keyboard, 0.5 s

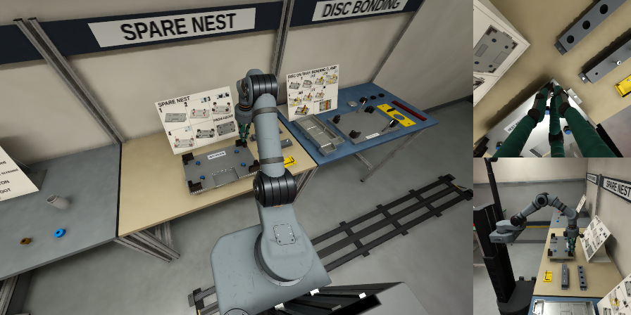R 39 678 681, -1 100 0, 92 1 39, 17. Base. Head -17 52. Camera 784, 0 78 62, 100 0 0

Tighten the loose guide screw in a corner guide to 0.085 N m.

> r10 z6
